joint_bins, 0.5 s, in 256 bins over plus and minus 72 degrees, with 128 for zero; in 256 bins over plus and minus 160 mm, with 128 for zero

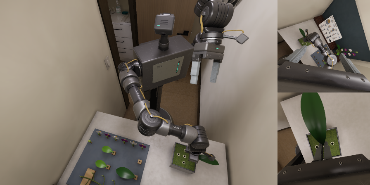R joints 93 6 -104 70 -69 4 105, 618 -48 197, 11 11 -99, 77 -64 1, 5. L joints 166 2 -112 86 -48 41 -153, 459 -57 734, 56 -31 -77, 8 -90 43, 110. Torso joints 869. Base. Camera 684 -368 1096, -58 16 -80, 35 94 -6

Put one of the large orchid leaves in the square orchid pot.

127 128 128 127 129 127 127 0 128 128 128 128 128 128 128 255 128 128 128 128
